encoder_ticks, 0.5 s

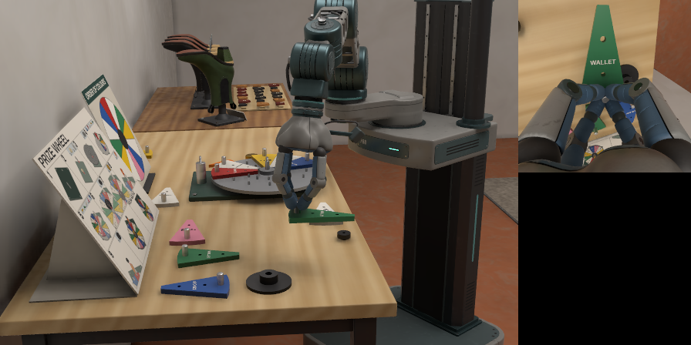R joints 14 -54 49 60 8 57 33, 676 295 133, 23 9 -97, 97 -2 23, 7, tips 0 -12 157, 13 0 157, 0 13 158, -12 0 157. Torso joints 588. Base. Camera 1421 1169 552, -57 -76 -30, -79 61 -3
2210,1437,2603,2735,2140,2694,2423,7,0,-12,157,13,0,157,0,13,158,-12,0,157,588,0,0,2048

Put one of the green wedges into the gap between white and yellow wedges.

2442,1256,2420,3039,2140,2584,2502,0,0,2,150,-5,0,146,0,-8,145,8,0,146,588,0,0,2048
